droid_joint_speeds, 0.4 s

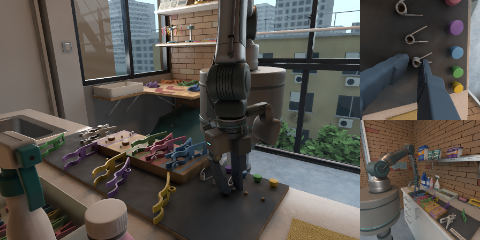R joints -22 56 107 13 21 -49, 481 203 29, -9 5 -99, -85 51 10, 22. Torso joints 411. Base. Camera 967 414 347, -76 -58 -28, -60 80 -3

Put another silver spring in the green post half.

[0.00, 0.01, -0.01, -0.01, 0.01, 0.01, 0.90, 0.000, 0.000, 0.000, 0.000]
